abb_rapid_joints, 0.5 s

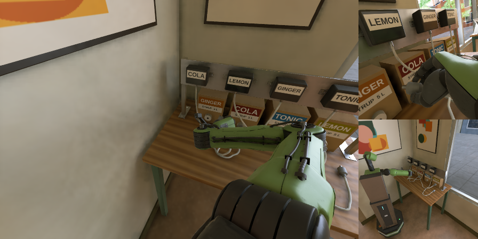R joints -26 75 119 -113 169, 342 -596 160, 49 -67 -56, -65 -71 28, 21, tips 15 29 124, 25 65 125, 6 65 125, -10 43 55. Torso joints 716. Base. Head -46 40. Camera 110 -61 630, 53 -55 -65, -72 -70 0
MoveAbsJ [-25.8,75.0,119.4,-112.6,169.3], vmax, fine, tool0;
g_MoveTo 20.9;
Set_thumb [14.7,29.0,124.0];
Set_index [24.7,64.6,125.4];
Set_middle [5.9,65.2,125.0];
Set_ring [-10.1,43.4,55.3];
Set_torso [715.7];
Set_base [0.0,0.0,0.0];
Set_head [-45.9,40.2];

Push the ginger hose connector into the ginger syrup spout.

MoveAbsJ [-26.2,75.2,119.3,-112.5,169.8], vmax, fine, tool0;
g_MoveTo 6.4;
Set_thumb [20.3,54.0,115.0];
Set_index [22.3,51.1,121.2];
Set_middle [5.5,53.2,120.0];
Set_base [-0.1,0.0,6.6];
Set_head [-45.8,40.2];
